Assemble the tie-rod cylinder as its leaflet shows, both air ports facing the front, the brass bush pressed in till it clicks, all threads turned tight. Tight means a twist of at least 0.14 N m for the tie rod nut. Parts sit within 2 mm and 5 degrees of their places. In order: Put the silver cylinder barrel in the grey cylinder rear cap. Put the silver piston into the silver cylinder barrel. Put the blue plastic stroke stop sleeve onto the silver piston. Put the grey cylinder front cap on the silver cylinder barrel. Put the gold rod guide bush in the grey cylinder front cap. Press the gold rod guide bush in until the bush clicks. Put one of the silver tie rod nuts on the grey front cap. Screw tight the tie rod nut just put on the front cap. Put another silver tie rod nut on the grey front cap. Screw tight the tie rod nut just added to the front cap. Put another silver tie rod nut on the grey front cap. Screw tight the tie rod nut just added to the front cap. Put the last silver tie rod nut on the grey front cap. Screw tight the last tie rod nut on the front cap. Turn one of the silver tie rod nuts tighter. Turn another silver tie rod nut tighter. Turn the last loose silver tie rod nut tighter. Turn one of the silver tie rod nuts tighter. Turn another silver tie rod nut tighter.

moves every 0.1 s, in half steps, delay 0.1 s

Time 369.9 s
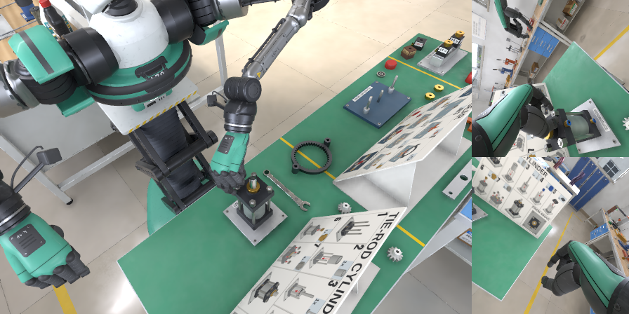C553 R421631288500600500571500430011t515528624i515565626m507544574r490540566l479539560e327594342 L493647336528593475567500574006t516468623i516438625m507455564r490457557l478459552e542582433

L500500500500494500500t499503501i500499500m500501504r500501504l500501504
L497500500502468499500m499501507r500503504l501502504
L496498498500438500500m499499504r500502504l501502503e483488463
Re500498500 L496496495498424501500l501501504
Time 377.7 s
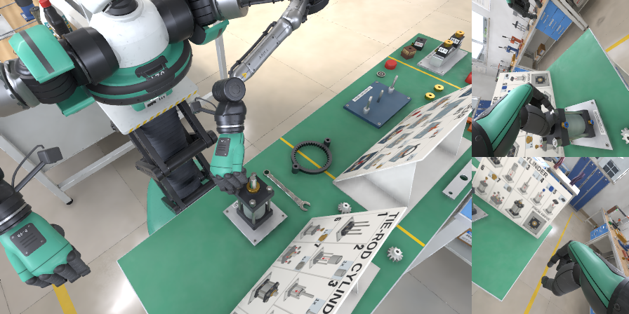C553 R421631288500600500571500430011t515528624i515565626m507544574r490540566l479539560e327594342 L493648336533593483546500589000t521461622i516441624m507455563r490457556l478458551e540581428

L496500498t499489496i503515495l500501500
L496498498t500501500i500499500
Lt500501500i500498500
L498496501500500500500t500501500i500498500
Lt500499499
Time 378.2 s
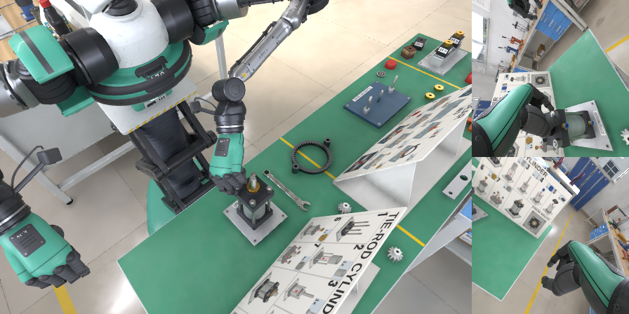C553 R421631288500600500571500429011t515528624i515565626m507544574r490540566l479539560e327594342 L493648336533593483546499589003t521464622i516438625m507455563r490457556l478459551e540581428

Li500499500
L500498500
hold
Lt494504502m499501511r500503510l501502509
Lt494499501i500506499m499501509r500503508l501502507
Lt496495499i501509497m500500504r500501504l501500503
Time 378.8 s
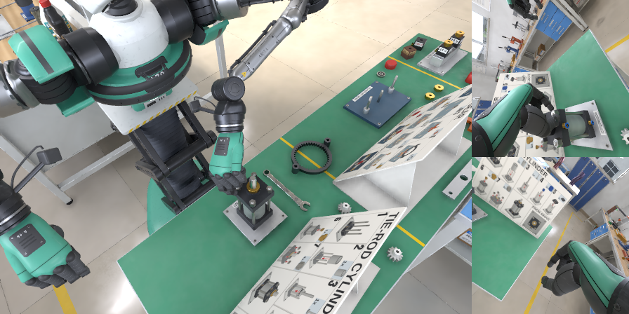C553 R421631288500600500571500430011t515528624i515565626m507544574r490540566l479539560e327594342 L493647336533593483546499589004t517466623i516438625m506457571r490459563l478461557e540580429

Li501508498m500500497r500500497l501499498
L500496500t500497499i501504499m500500498r500500498l501500498
L500478500t500499500i500501500m500501501r500501501l500501501
L501454502t500501500i500499500m500500502e495474511
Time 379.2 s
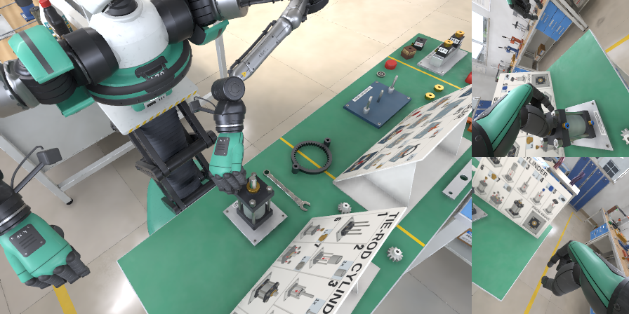C553 R421631288500600500571500430011t515528624i515565626m507544574r490540566l479539560e327594342 L493647336533593483546499589002t516465623i516440624m506456569r490459561l479460555e540580429

L501432502t500505501i499496501m500500502r500500502e495462516
L501422502498494501500t499506501i499496501m500500502r500500502l500500502e493464515
L509442499497476510500t499505501i499497501m500500502r500500502e494476509
L519464496495460516500i500498500m500500502r500500502e499488508
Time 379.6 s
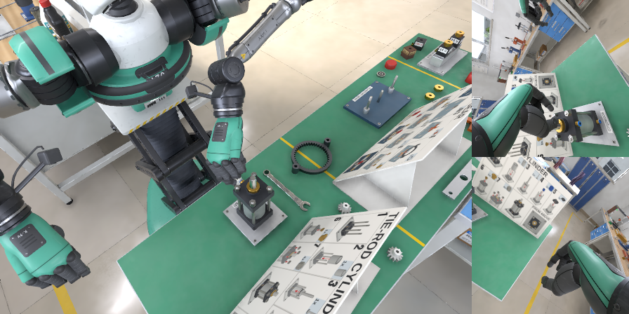C553 R421631288500600500571500430011t515528624i515565626m507544574r490540566l479539560e327594342 L493632336533593483543501590007t516469624i515437625m507457571r490460563l478461558e539573432

L525490497494450519500t499502501i500498500m500500502r500500502l501500501e501502502
L526498496495448521500m500500502l501500501e500504497
L526500496495448521500e500502497
L526502498494446519500e501506494
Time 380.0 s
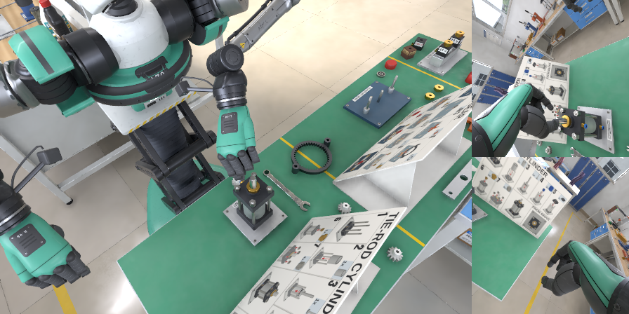C553 R421631288500600500571500430011t515528624i515565626m507544574r490540566l479539560e327594342 L498630335523597490507508599010t515471625i515435625m507457574r490460566l479461559e539573432

L524500499494446519500e499504491
L525500497494448519500e497502490
L525502497494448519500e497502490
L526502498495448521500e495502486
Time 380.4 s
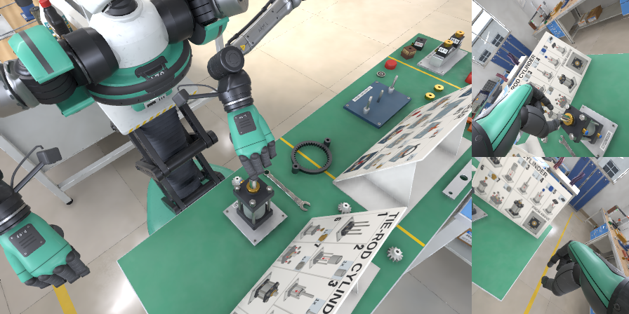C553 R421631288500600500571500430011t515528624i515565626m507544574r490540566l479539560e327594342 L504631335512599493466510594011t515471625i515435625m507457574r490460566l479461559e538574430

L526502498495448521500
L526502498494446519500
L524504499494446519500
L524506499494450519500
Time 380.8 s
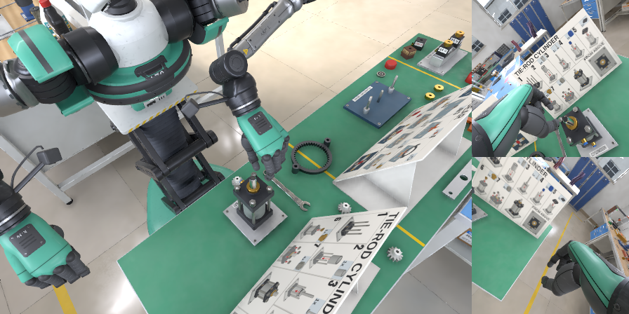C553 R421631288500600500571500430011t515528624i515565626m507544574r490540566l479539560e327594342 L509631334499600492431506572011t515471625i515435625m507457574r490460566l479461559e538576428

L519528499498466514500e498512487
L512550499499480508500e499512488
L504548499e500518490
L500532500e502512496
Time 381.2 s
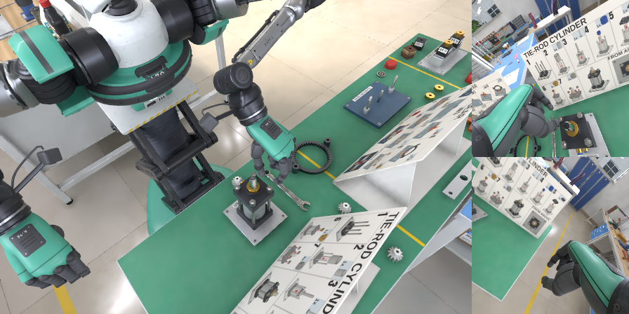C553 R421631288500600500571500430011t515528624i515565626m507544574r490540566l479539560e327594342 L512639334492599488416500555011t515471625i515435625m507457574r490460566l479461559e538579426

L498516501e500506497
hold
hold
hold
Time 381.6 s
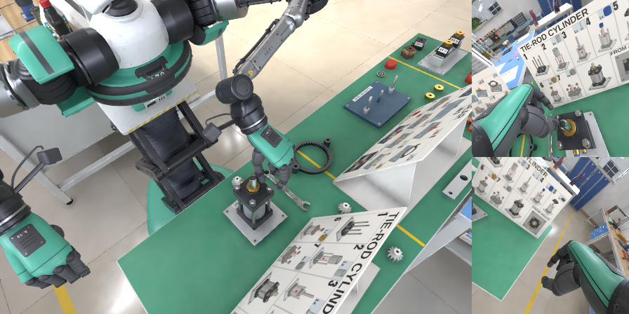C553 R421631288500600500571500430011t515528624i515565626m507544574r490540566l479539560e327594342 L512642334492599488416500555011t515471625i515435625m507457574r490460566l479461559e538580425

hold
L500498500500498500500
hold
L500500500500500500500
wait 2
L501500502500508500500t500499500i500502500
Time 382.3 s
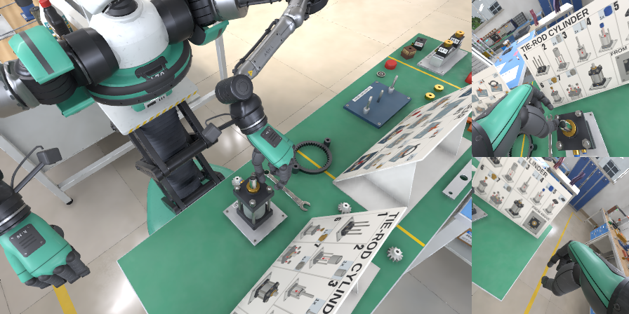C553 R421631288500600500571500430011t515528624i515565626m507544574r490540566l479539560e327594342 L512642334492599488416500554011t515471625i515435625m507457574r490460566l479461559e538580425

L501500502500516500500t500494498i500504499
L500500500500526500500t500499500i500501500
L500502500500534500500
L503502500500536500500
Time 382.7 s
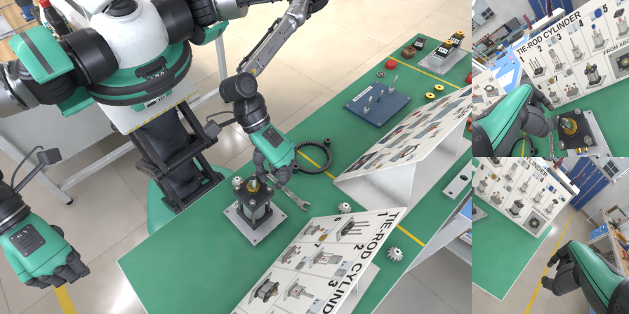C553 R421631288500600500571500430011t515528624i515565626m507544574r490540566l479539560e327594342 L512642334491599490425500566007t515468624i516437625m507457574r490460566l479461559e540581429

L503502500500536500500
L500502500500538500500e509504526
L500504500500538500500
L502502499500536500500
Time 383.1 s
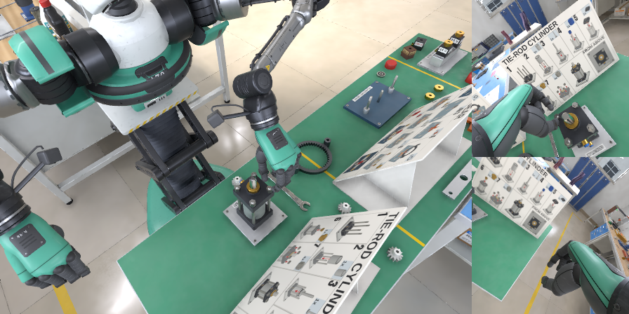C553 R421631288500600500571500430011t515528624i515565626m507544574r490540566l479539560e327594342 L512643334489599493446500584009t515470625i516436625m507457574r490460566l479461559e542582435

L503504500498536501500
L500502500498538501500
L501502502500538500500
L500502500500536500500
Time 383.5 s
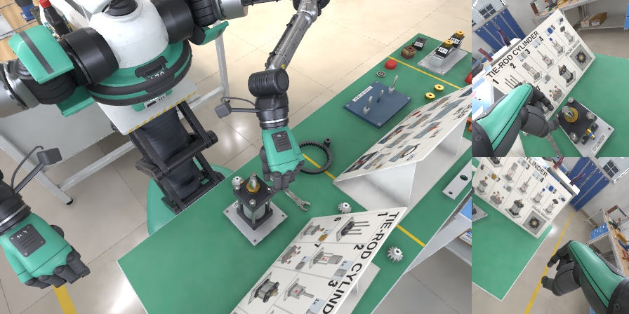C553 R421631288500600500571500430011t515528624i515565626m507544574r490540566l479539560e327594342 L512643334487599497475500597009t515470625i516436625m507457574r490460566l479461559e544585438

L502502499500534500500e502504506
L502504499500528500500
L500508500500520500500
L498516501500512500500
